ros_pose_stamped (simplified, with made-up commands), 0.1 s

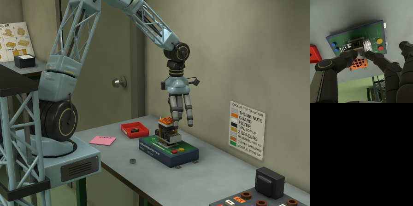R 665 78 182, 0 1 -100, -38 -93 -1, 17, tips 0 -21 175, 30 96 175, 0 19 177, -30 94 176. Camera -611 -1433 896, 58 75 -32, 79 -61 0
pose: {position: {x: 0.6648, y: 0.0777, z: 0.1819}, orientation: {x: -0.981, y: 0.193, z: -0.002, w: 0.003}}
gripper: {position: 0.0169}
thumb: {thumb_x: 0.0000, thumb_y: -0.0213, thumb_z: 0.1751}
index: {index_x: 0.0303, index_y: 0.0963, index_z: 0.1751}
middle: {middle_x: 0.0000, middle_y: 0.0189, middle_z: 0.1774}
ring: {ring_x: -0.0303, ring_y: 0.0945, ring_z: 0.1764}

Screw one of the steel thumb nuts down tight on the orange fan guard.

pose: {position: {x: 0.6642, y: 0.0785, z: 0.1807}, orientation: {x: -0.921, y: 0.391, z: -0.002, w: 0.003}}
gripper: {position: 0.0020}
thumb: {thumb_x: 0.0000, thumb_y: 0.0072, thumb_z: 0.1611}
index: {index_x: 0.0303, index_y: 0.0940, index_z: 0.1760}
middle: {middle_x: 0.0000, middle_y: -0.0250, middle_z: 0.1524}
ring: {ring_x: -0.0303, ring_y: 0.0948, ring_z: 0.1762}
